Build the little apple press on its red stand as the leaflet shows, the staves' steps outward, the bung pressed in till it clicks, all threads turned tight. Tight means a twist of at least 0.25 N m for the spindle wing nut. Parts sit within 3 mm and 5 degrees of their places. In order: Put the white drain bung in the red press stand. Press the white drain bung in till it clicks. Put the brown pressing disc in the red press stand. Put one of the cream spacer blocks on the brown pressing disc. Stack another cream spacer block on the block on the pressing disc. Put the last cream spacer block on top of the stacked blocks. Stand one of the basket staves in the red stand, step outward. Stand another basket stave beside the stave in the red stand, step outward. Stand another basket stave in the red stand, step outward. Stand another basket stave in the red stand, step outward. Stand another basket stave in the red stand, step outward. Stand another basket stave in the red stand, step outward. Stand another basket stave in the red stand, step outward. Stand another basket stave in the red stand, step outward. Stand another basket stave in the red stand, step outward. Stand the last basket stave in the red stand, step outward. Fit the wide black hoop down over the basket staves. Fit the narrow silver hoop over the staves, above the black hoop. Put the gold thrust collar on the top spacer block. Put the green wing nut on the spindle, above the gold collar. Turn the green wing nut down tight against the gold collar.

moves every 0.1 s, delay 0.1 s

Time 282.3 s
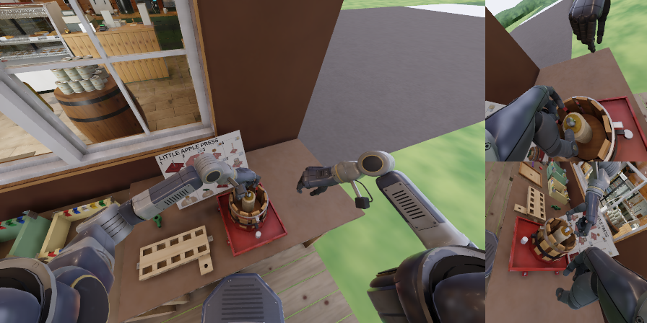C550 R560633327502599511403500523014t515526624i515567625m507543574r490540566l478539560e617599251 L506639331514598486427500432027t516482607i517424608m506456573r490461563l478460556e412608287

L499490499m500500501
Lr500500502l501500501
Lr500499501
Lr500499501l500500501
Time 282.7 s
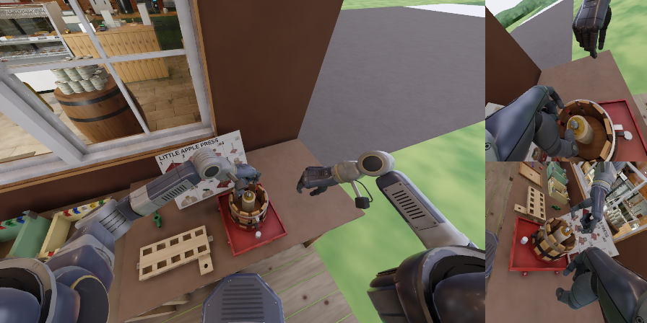C550 R560633327502599511403500523014t515526624i515567625m507543574r490540566l478539560e617599251 L506636331514598486427500432027t516482607i517424608m506457574r490461565l479460558e412607288

Lr500499501l500501501
hold
Lt501502504i499497505m500500504
Lt502509512i501488514m499496522
Lt501519516i502477516m499473543
Lt499526511i504476509m500448543
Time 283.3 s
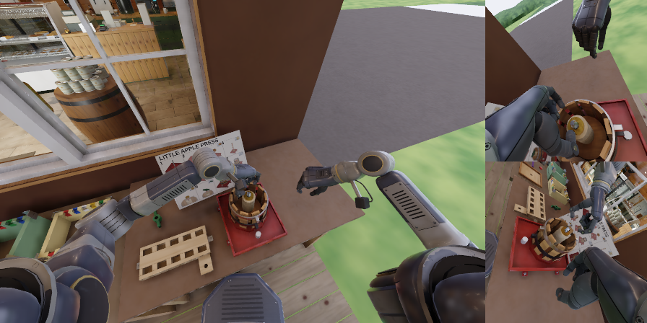C550 R560633327502599511403500523014t515526624i515567625m507543574r490540566l478539560e617599251 L506636331514598486427500432038t517488615i516414619m505456590r490460566l479461559e412607288

Lt499520504i506488502m501445525
Lt499510500i505495499m501466506
Lt499504500m501484500
hold
